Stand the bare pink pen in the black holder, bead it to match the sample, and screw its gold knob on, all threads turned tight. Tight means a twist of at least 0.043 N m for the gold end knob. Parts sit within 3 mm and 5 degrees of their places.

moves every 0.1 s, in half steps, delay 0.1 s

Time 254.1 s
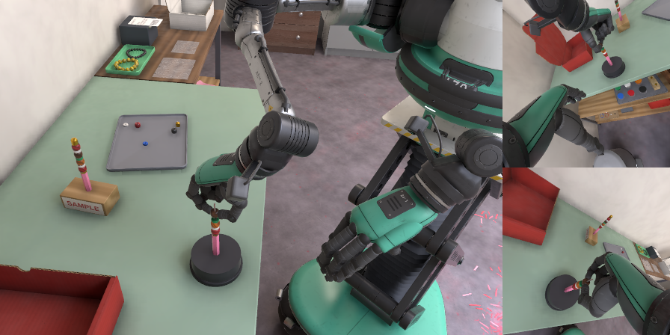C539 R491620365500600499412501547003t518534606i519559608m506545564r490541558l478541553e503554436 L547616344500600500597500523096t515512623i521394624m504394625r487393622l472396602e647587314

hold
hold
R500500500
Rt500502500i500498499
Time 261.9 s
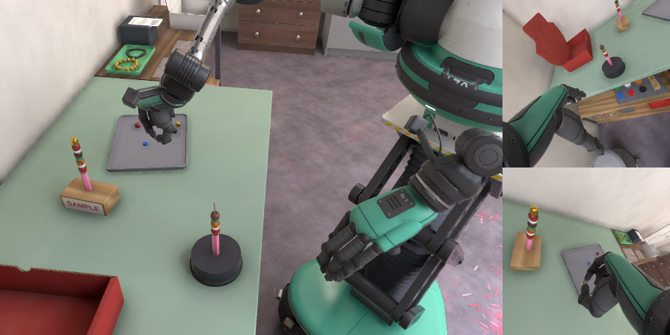C539 R457621420500600499430501571002t518534606i519557608m507545564r490542557l478541552e502554482 L547616344500600500597500523096t515512623i521394624m504394625r487393622l472396602e647586314

R568462391500480500500e487484431
R568462391500478500500e491476420
R566462391501478498500
R567460393500478498500
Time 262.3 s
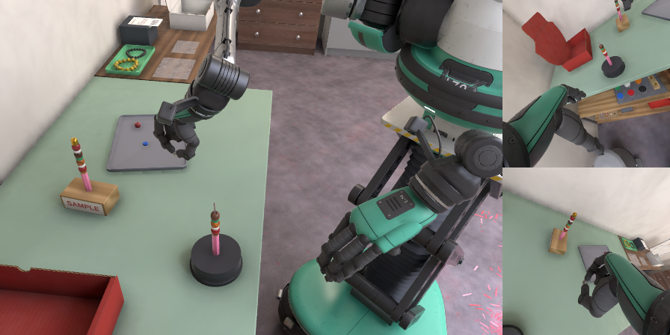C539 R471614398500600499420500560002t518534606i519557608m507545564r490542557l478541552e499551468 L547617344500600500597500523096t515512623i521394624m504394625r487393622l472396602e647587314

R567466395500480498500
R564470400500482500500
R558484410500486500500e515490416
R549498422e517494426
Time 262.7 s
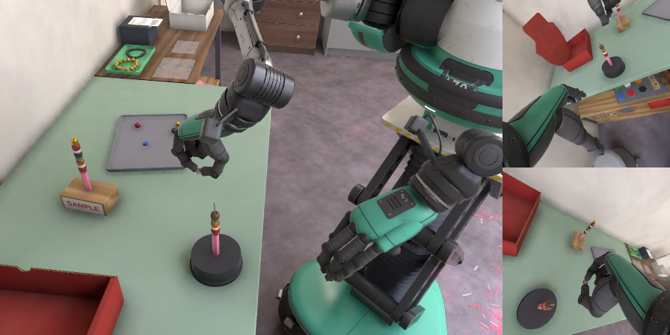C539 R485607377500600500413500549002t518534606i519557608m507545564r490542557l478541552e500548451 L547616344500600500597500523096t515512623i521394624m504394625r487393622l472396602e647587314

R537506442498496500500e515500443
R525508461
R512504481
hold
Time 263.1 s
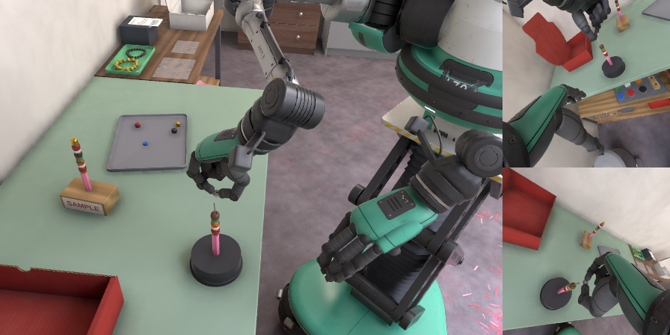C539 R492608366500600500412500547002t518534606i519557608m507545564r490542557l478541552e503548438 L547616343500600500597500523096t515512623i521394624m504394625r487393622l472396602e647587314

hold
R500500502
hold
R498504500498500500500
R493510498496500501500
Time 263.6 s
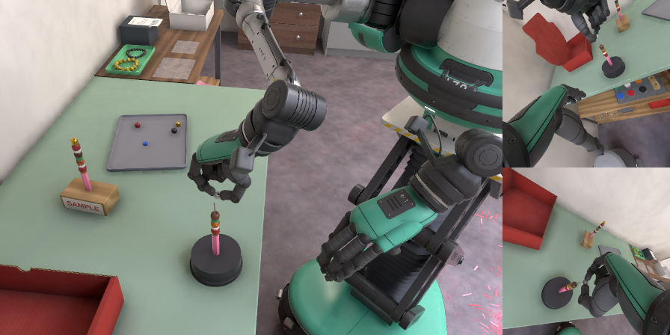C539 R492609366500600499412500547002t518534606i519557608m507545564r490542557l478541552e503548437 L547616344500600500597500523096t515512623i521394624m504394625r487393622l472396602e647587314

R491516498494500501500
R494518499
R498518500
R502522500
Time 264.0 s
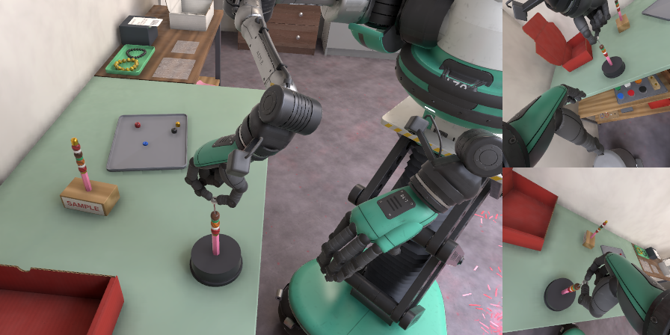C539 R490611365499600496412501547002t518534606i519557608m507545564r490542557l478541552e503549438 L547616344500600500597500523096t515512623i521394624m504394625r487393622l472396602e647587314

R504526499
R502528500
R502522500
hold
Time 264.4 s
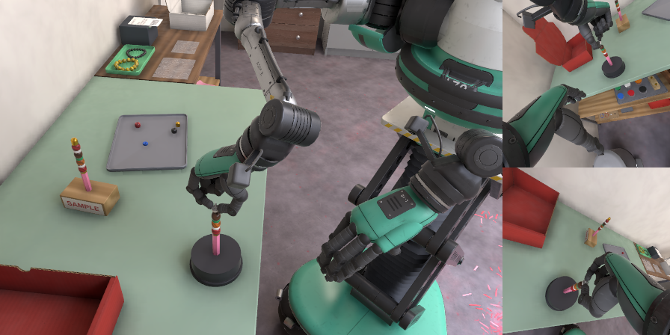C539 R491616365500600496412501547002t518534606i519557608m507545564r490542557l478541552e503552438 L547616344500600500597500523096t515512623i521394624m504394625r487393622l472396602e647587314

hold
hold
hold
hold
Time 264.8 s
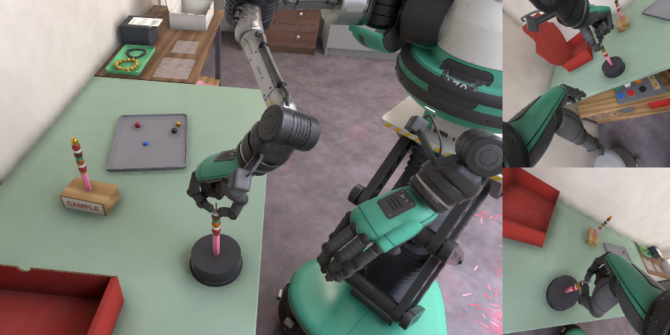C539 R491618365499600496412501547002t518534606i519557608m507545564r490542557l478541552e503553437 L547616344500600500597500523096t515512623i521394624m504394625r487393622l472396602e647587314

Rt500501499i500498499
Rt500500501i500499500
Rt500499500i500501500
Rt500498500i500502500
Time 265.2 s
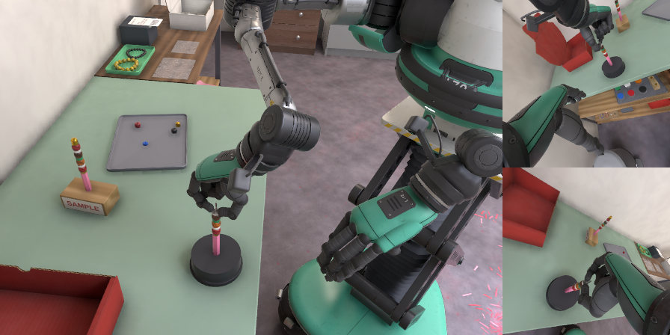C539 R491618365499600496412501547002t518534607i519557608m507545564r490542557l478541552e503552437 L547616344500600500597500523096t515512623i521394624m504394625r487393622l472396602e647587314

Rt500497500i500503500
Rt500495500i499506500m500499502r500499502l500500501
Rt500498500m500499505r500500503l500500503
R500500500i499504500m500499507r500499503l500499503
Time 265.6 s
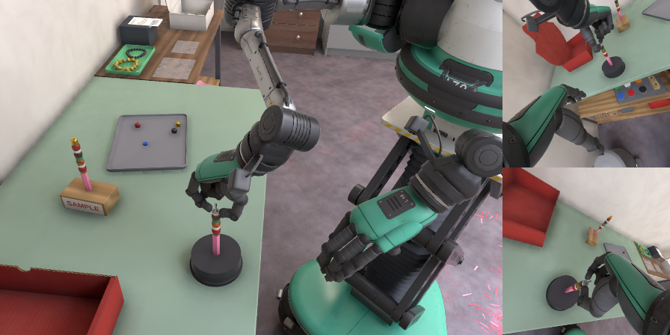C539 R491618365499600496412501547007t518530607i519561608m507544564r490541558l478541553e503553437 L547616344500600500597500523096t515512623i521394624m504394625r487393622l472396602e647587314

Rm500500506l500500503
Rm500500505r500500502l500500502
R504498509r500500502
R512496524l501500502
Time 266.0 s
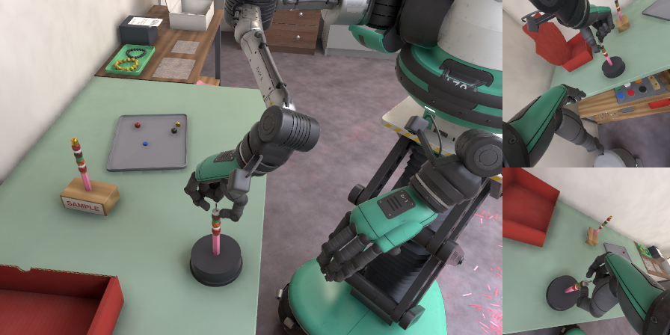C539 R491618365499600496412501547009t518530607i518565608m507543572r490541561l478540556e503553437 L547616344500600500597500523096t515512623i521394624m504394625r487393622l472396602e647587314

R519492543r500500502e490490535
R524492558r500500502e489488546
R506498575r500500502l500499501e486492567
R475510593r500500502e485500590
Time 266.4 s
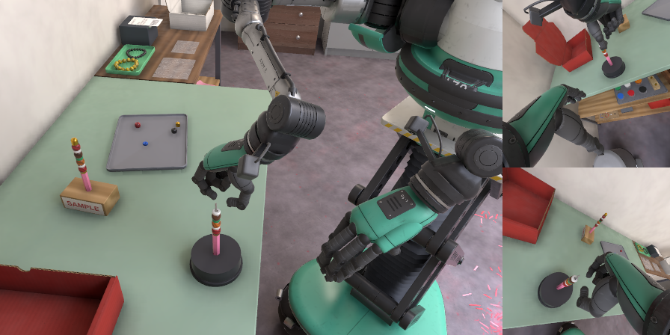C539 R494617372499600496412501547009t518530607i518565608m507543574r490541564l478540558e501551444 L547616343500600500597500523096t515512623i521394624m504394625r487393622l472396602e647587314

R446518606e489504608
R430524612501500498500l501499501e497508616
R425524613e506512618
R425526613502500500500e515512612
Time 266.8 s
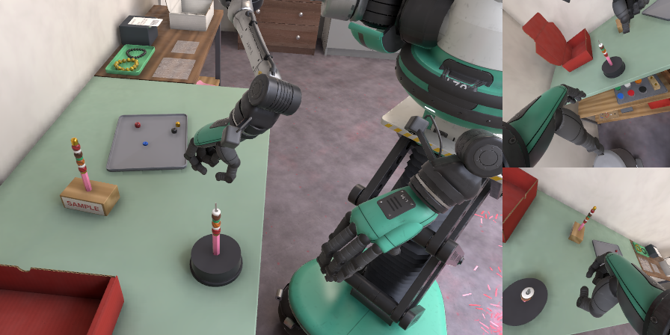C539 R485620392500600496412501547009t518530607i518565608m507543574r490540566l478539559e499552464 L547616344500600500597500523096t515512623i521394624m504394625r487393622l472396602e647587314

R425526613
R425522613502500501500
R425526613
R425526613
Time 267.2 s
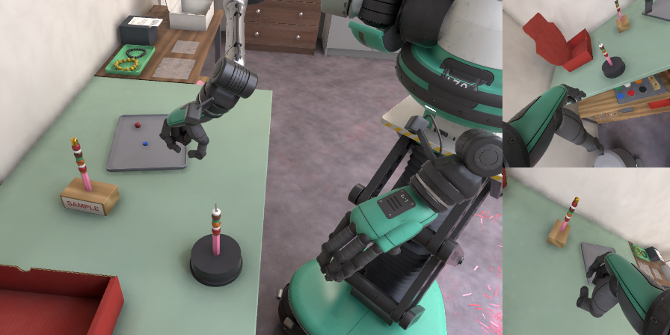C539 R470625415500600497411501546009t518530607i518565608m507543574r490540566l479539560e503555486 L547616344500600500597500523096t515512623i521394624m504394625r487393622l472396602e647587314

R425524613
R427524613
R425524613
R425524613502500500500
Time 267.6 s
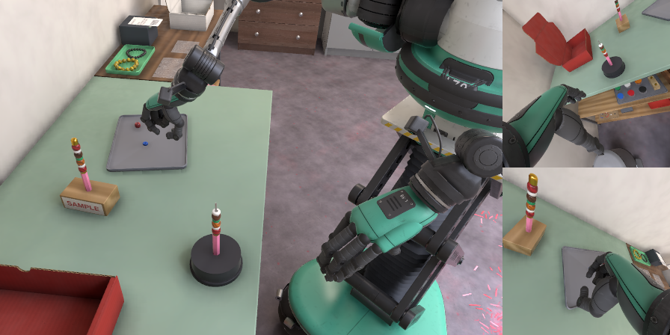C539 R455630438500600497411501546009t518530607i518565608m507543574r490540566l479539560e511558502 L547616344500600500597500523096t515512623i521394624m504394625r487393622l472396602e647587314

R424522611
R426524611
R432530603
R443540588
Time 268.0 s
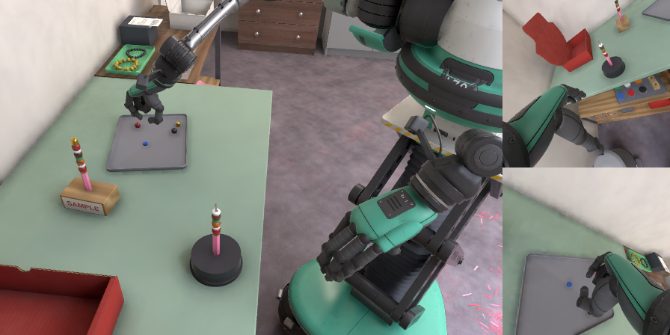C539 R439635460501600498411501546009t518530607i518565608m507543574r490540566l479539560e516559509 L547616344500600500597500523096t515512623i521394624m504394625r487393622l472396602e647587314

R458544564500500502500
R475540539
R488528517
R496512507
